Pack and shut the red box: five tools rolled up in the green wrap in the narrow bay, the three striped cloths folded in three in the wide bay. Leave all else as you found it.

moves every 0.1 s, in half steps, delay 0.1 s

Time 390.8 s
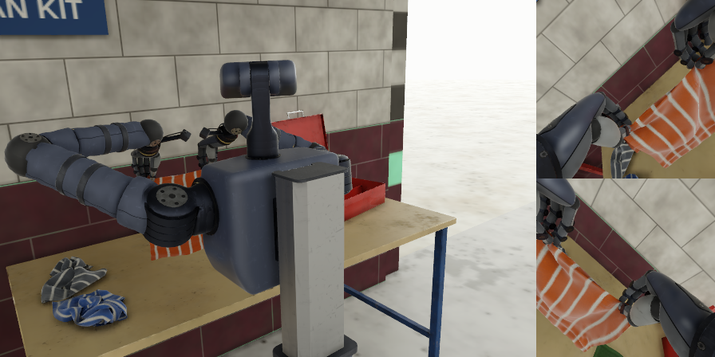C515 R446578599482596519432474568000t516545622i520559625m504555624r487552621l472554609e536574607 L408578573489597524538526411000t512455622i517444626m503444626r488451622l473449609e373539475

R502482501 L500482500
L500492500502500501500
hold
hold
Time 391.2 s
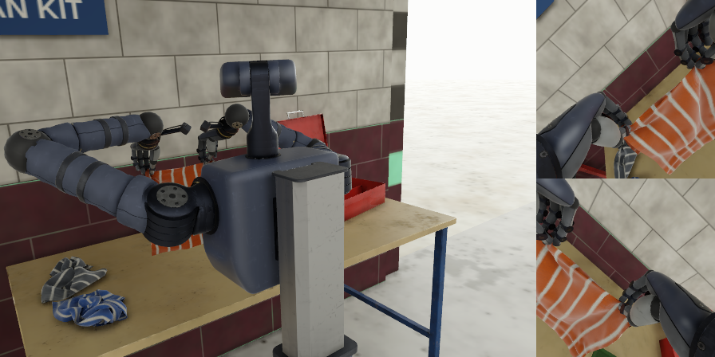C515 R446574599480596520432472568000t516545622i520559625m504555624r487552621l472554609e536571607 L408574573488596526538528412000t512455622i517444626m503444626r488451622l473449609e373537474

hold
R500500500
hold
hold
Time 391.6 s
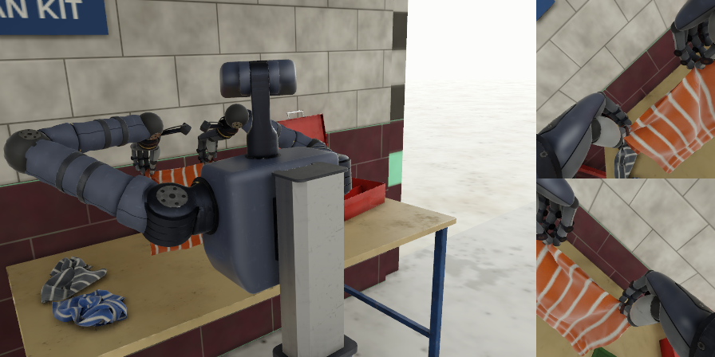C515 R446574599480596520432472568000t516545622i520559625m504555624r487552621l472554609e536571607 L408574573488596526538529412000t512455622i517444626m503444626r488451622l473449609e373537474

hold
hold
L500500500
hold
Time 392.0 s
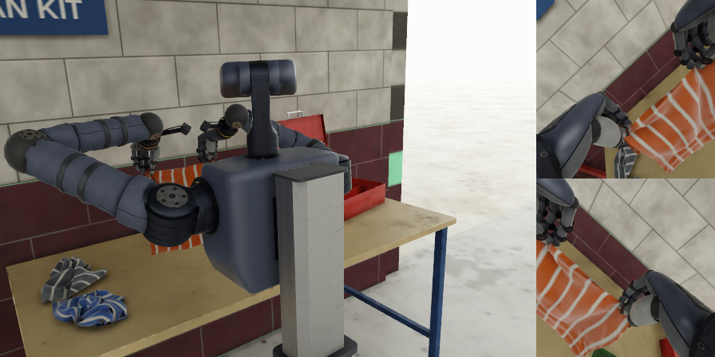C515 R446574599480596520432472568000t516545622i520559625m504555624r487552621l472554609e535571607 L408574573488596526538529412000t512455622i517444626m503444626r488451622l473449609e373538474

hold
hold
hold
hold
hold
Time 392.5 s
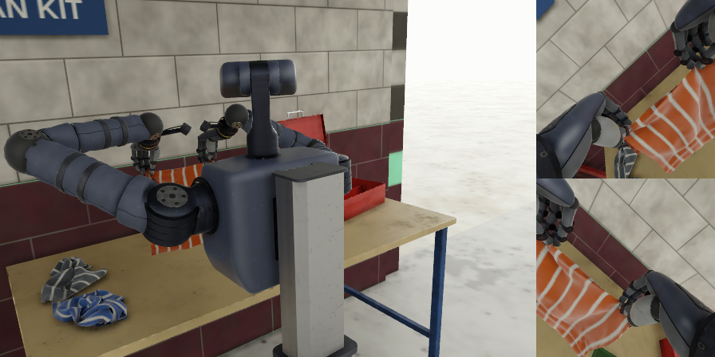C515 R446574599480596520432472568000t516545622i520559625m504555624r487552621l472554609e535571607 L408574573488596526538529412000t512455622i517444626m503444626r488451622l473449609e373538474

hold
hold
B500500498
B500500492
B500500484
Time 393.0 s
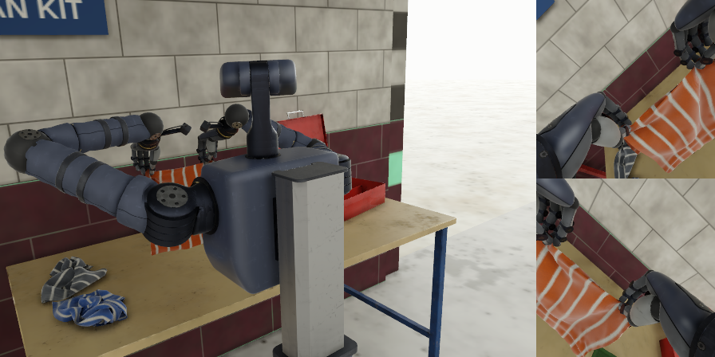C515 R446574599480596520432472568000t516545622i520559625m504555624r487552621l472554609e536571607 L408574573488596526538529412000t512455622i517444626m503444626r488451622l473449609e373538474

B500500476
R503500502 L503500502 B500500470
B500500463
B500500457
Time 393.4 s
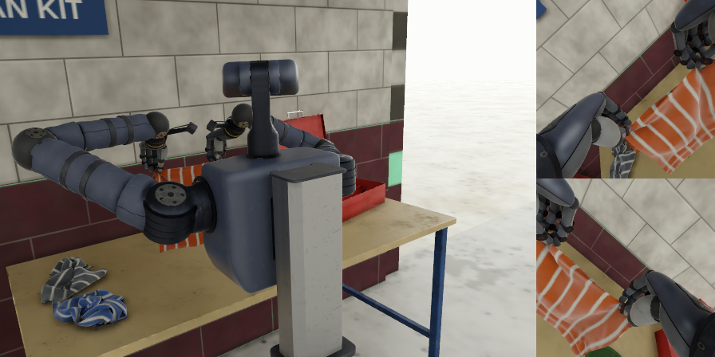C515 R454574603482596522437472572000t516545622i520559625m504555624r487552621l472554609e544571605 L415574579490596527532529410000t512455622i517444626m503444626r488451622l473449609e373538483

B500500450
R503500499 B500500445
B500500439
B500500435
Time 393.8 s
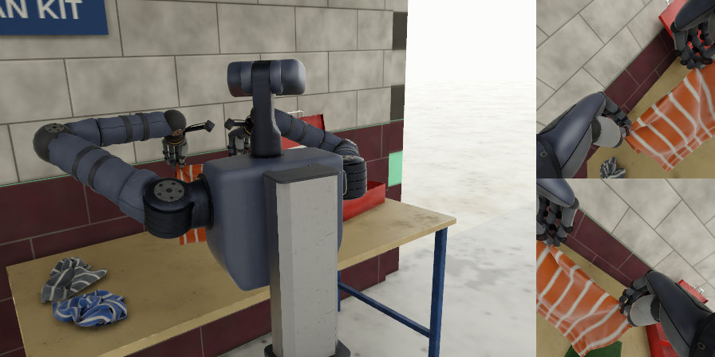C515 R473574608485596524448472581000t516545622i520559625m504555624r487552621l472554609e563571597 L431574591494596528518529406000t512455622i517444626m503444626r488451622l473449609e376538502

L502500501 B500500430
B500500427
B500500423
R503498499 L501498498 B500500421
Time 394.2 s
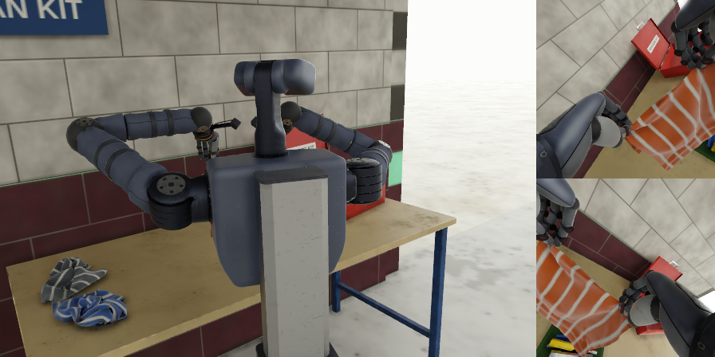C515 R501574612490596527466472590000t516545622i520559625m504555624r487552621l472554609e586571582 L456574604500596528498528404000t512455622i517444626m503444626r488451622l473449609e384538528

L501498498500502500500 B500500419
B500500417
B500500416
B500500416
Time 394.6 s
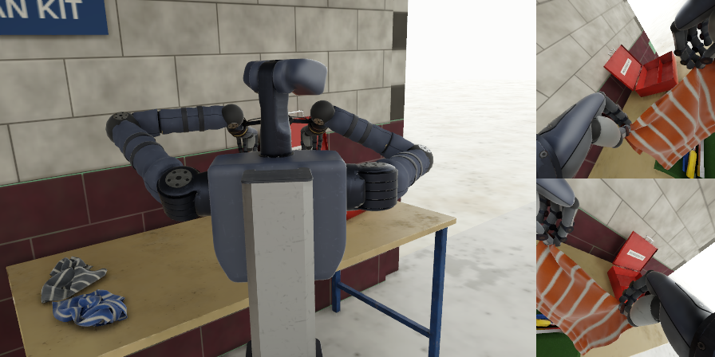C515 R534574608497596528489472595000t516545622i520559625m504555624r487552621l472554609e610571559 L489574611507596527474528408000t512455622i517444626m503444626r488451622l473449609e400538556

B500500417
Rt503522489 Lm501510495 B500500418
B500500420
Ll500501500 B500500422
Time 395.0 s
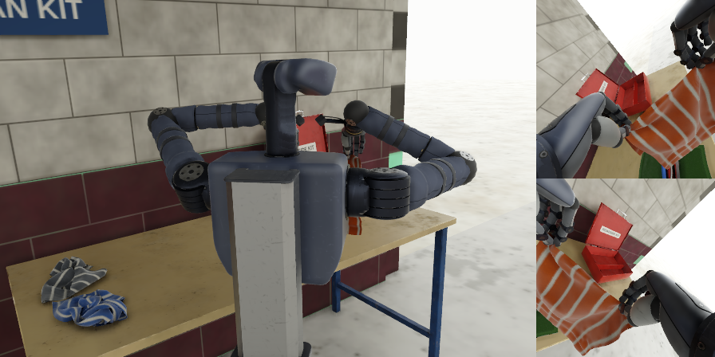C515 R566574596504596528514472595000t516545622i520559626m504555624r487552621l472554609e627571529 L523574611514596525452528417000t512455622i517444626m503444626r488451622l473449609e423538579

B500500426
Ri500481493 B500500430
B500500434
Rt503523489 B500500438
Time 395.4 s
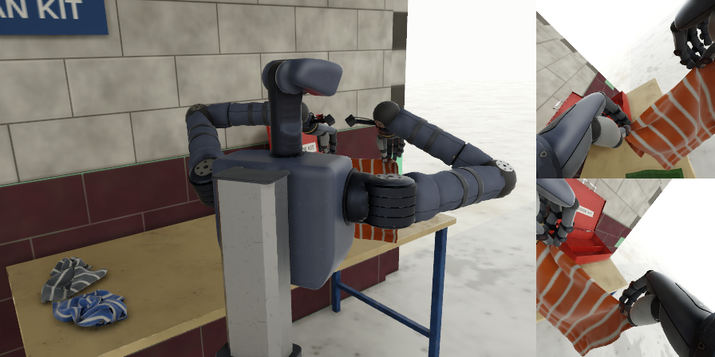C515 R592574579510596526535472589000t516545622i521559626m504555624r487552621l472554609e635571500 L553574603519596521434528430000t512455622i517444626m503444626r488451622l473449609e448538595

Rl500499500 B500500444
R497500501t502523488r500499500 B500500450
Rt502523488i497480492m500494498 B500500456
L497500501 B500500462
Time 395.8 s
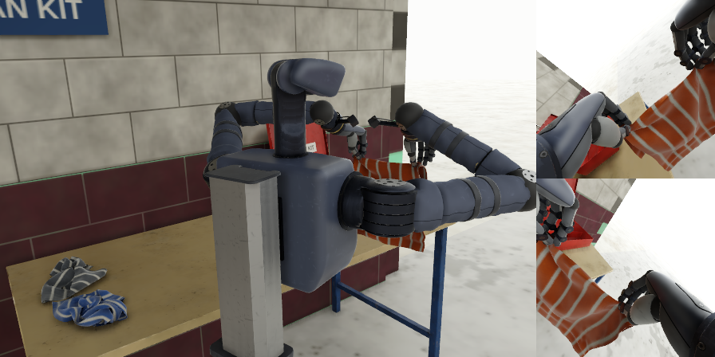C515 R608574562515596524550472582000t517546622i523559626m504555624r487552621l472553609e637571477 L574574592522596517423528443000t511455622i517444626m503444626r488451622l473450609e469538603

B500500469
L497500501 B500500476
R499500502m501494497l500499500 B500500483
L496500502500498500500 B500500491
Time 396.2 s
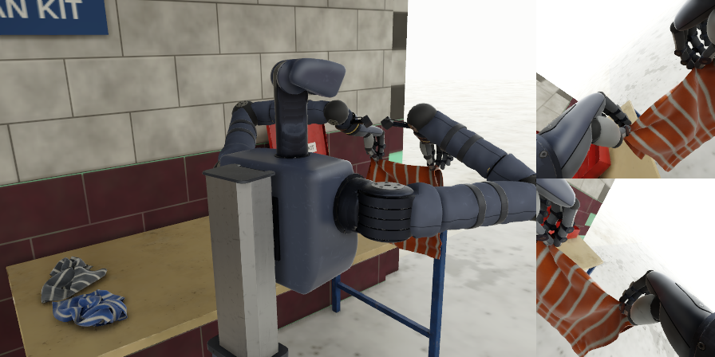C515 R616574551517596523558472577000t515546622i519559626m504554624r487551621l472553609e636571464 L585574585524596515418528450000t512455622i517444626m503444626r488451622l473450609e482538606

hold
B504500500
B509500500
B515500501
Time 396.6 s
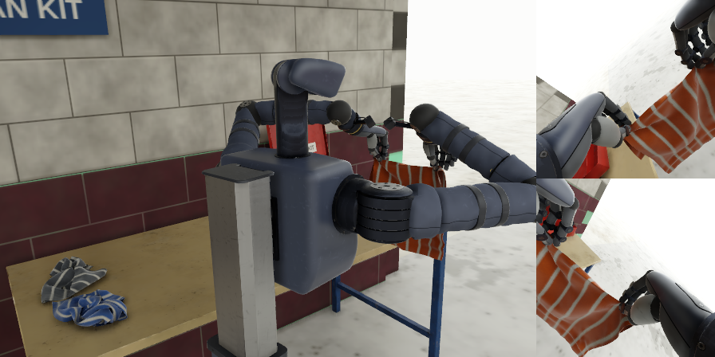C515 R617574550518596522559472576000t515546622i519559626m504554624r487551621l472552609e637572462 L586574584524596515418529451000t512455622i517444626m503444626r488451622l473450609e484538606

R505502503 B520500501
B525500501
B530500500
B535500501
